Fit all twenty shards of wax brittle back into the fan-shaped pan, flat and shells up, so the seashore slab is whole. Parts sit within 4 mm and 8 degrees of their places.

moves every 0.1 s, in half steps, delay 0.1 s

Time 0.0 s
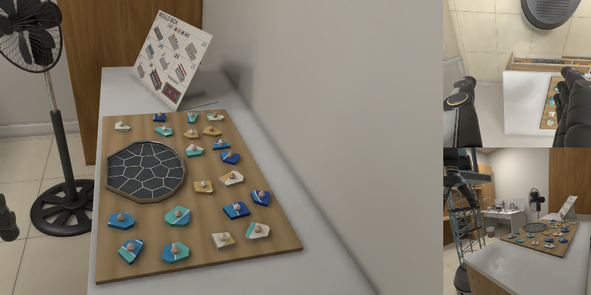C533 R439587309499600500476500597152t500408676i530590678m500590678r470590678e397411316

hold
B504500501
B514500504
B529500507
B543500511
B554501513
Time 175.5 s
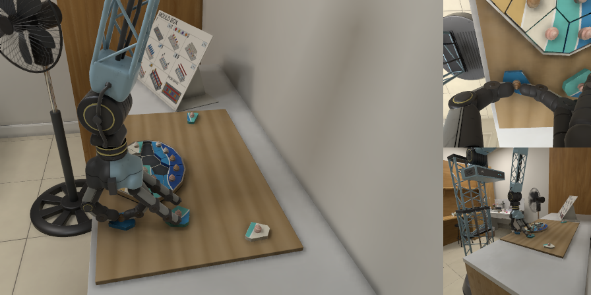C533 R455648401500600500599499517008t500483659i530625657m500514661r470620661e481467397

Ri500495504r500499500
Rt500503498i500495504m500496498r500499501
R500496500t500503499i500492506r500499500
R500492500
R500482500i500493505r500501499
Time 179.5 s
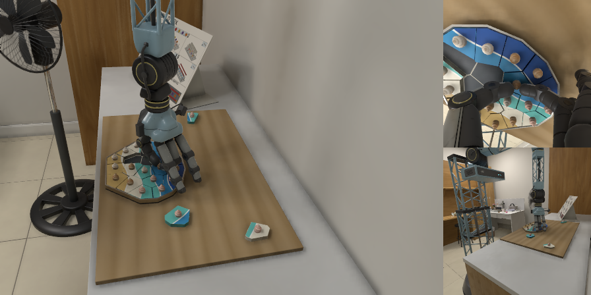C533 R468647451500600500576500435008t500482658i530610668m500514660r470613666e460463445

Rt500501499m500497499r500502499
Rt500501500m500499500r500501500
Rt500499500m500501500
hold
Rt500498500m500502500
Rt500498500m500502500
Rt500497500i500506496m500503500r500505496
Ri500510493m500504500r500507494
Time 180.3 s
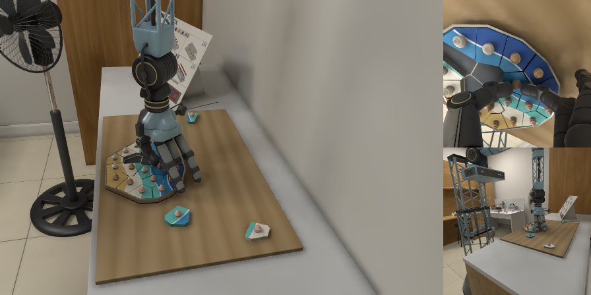C533 R468647451500600500576500435012t500481658i530610668m500516661r470613667e460463445

R500494500i500510493r500510492
R500484500i500509493r500509492
R502474498r500509492
R502468491r500505496
R509470476500496500500i500502498r500505496
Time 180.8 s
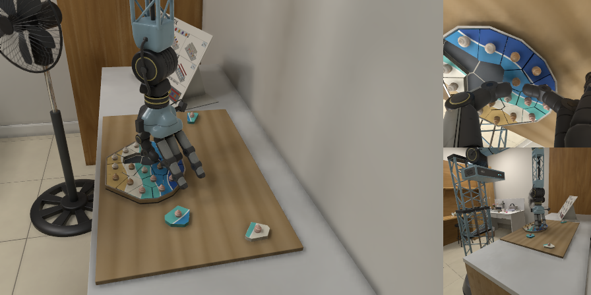C533 R469644451500600500576500435017t500479658i530623658m500519661r470620661e459461445

R520476455500492500500r500504496
R528486427500488500500r500502498
R537494403500484500500m500500499r500502498
R544498387500482502500r500504496
R548500382500482502500
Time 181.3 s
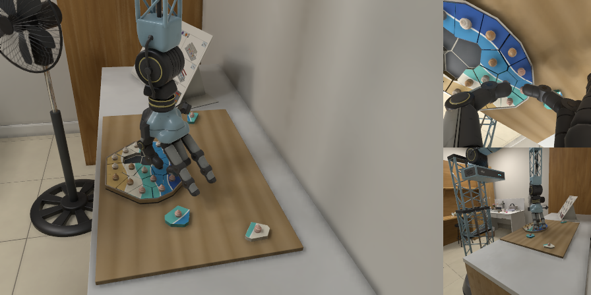C533 R475639435500600500582500443017t500479658i530624657m500519660r470622659e466455432

R545502389500482500500
R537504403500484500500
R529506423500488500500
R520508449500492500500
R512506471
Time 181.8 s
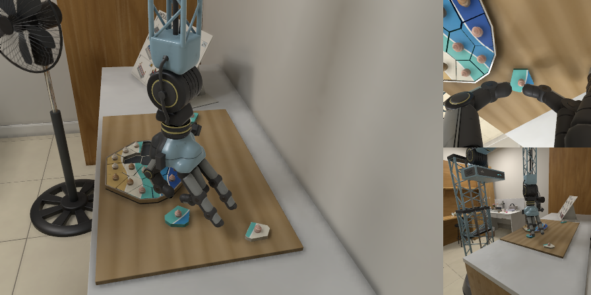C533 R485640410500600500589500455017t500479658i530624657m500519660r470622659e476456407

hold
hold
hold
R500510498
R497520496500498500500
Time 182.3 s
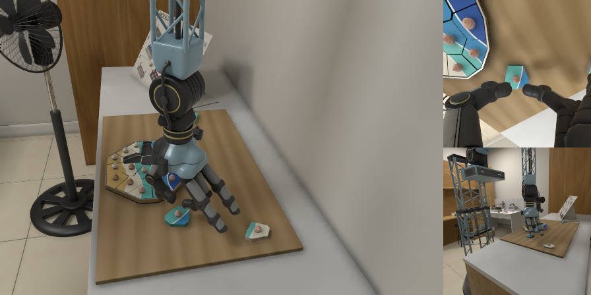C533 R486641408500600500590500456017t500479658i530624657m500519660r470622659e477457404

R497528496
R500528498t500502499m500499500r500502498
R500524500t500505499m500495500
R498518500
R500510500t500504500m500495500r500503497
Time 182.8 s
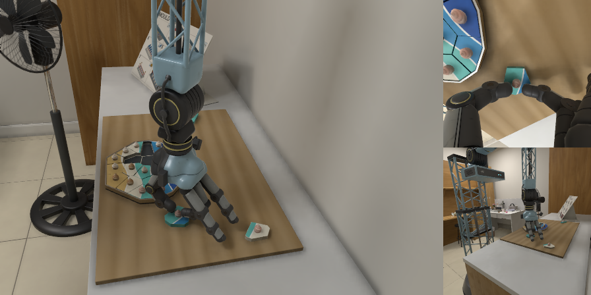C533 R486647407500600500590500457013t500481658i530624657m500517660r470621660e479463403

Rt500503500m500495500
R500500500t500503500m500495500
Rt500500499i500499501m500498499r500503497
Ri500495504m500498498r500500499
Ri500494505r500499501
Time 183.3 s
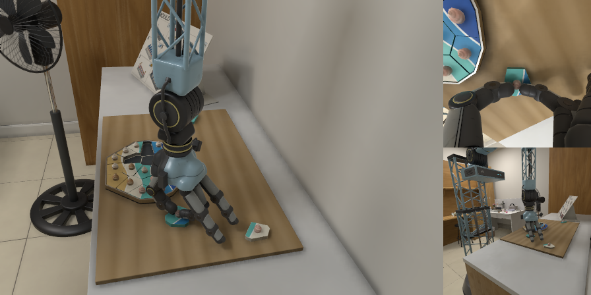C533 R486648407500600500590500457008t500483658i530624657m500514660r470620661e479464402

Rt500502499i500493505m500497499r500499501
R500494500t500503499i500494505
R500488500i500495504r500499500
R500476500
R498468502i500495504
